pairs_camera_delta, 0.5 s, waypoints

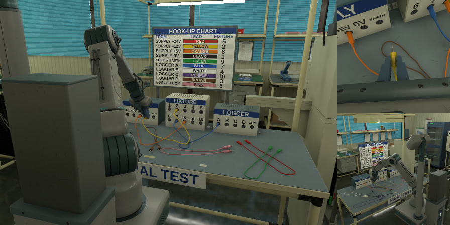R -118 16 1293, 26 72 65, 85 15 -51, 10. Base. Camera 466, 0 -96 -28

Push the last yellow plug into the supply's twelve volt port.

position x=-101 y=-16 z=+89 rotation rx=+0.4 ry=-13.2 rz=-3.3 grip=-10 | base forward=+0 left=+0 turn_left=+0.0
